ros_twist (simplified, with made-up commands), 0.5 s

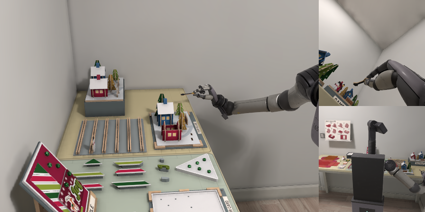R 382 -536 60, 99 10 0, 0 0 100, 0, tips 12 34 105, 14 47 106, 5 36 59, -8 34 52. Base. Camera 678 747 614, -9 -90 -43, -100 10 1

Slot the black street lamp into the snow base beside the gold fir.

twist: {linear: {x: 0.000, y: 0.000, z: 0.100}, angular: {x: 0.00, y: 0.00, z: 0.00}}
gripper: {position: 0.000}
thumb: {thumb_x: 0.002, thumb_y: -0.001, thumb_z: -0.001}
index: {index_x: 0.000, index_y: 0.000, index_z: 0.000}
middle: {middle_x: 0.000, middle_y: 0.000, middle_z: 0.000}
ring: {ring_x: 0.000, ring_y: 0.000, ring_z: 0.000}
cmd_vel: {linear: {x: 0.000, y: 0.000}, angular: {z: 0.000}}
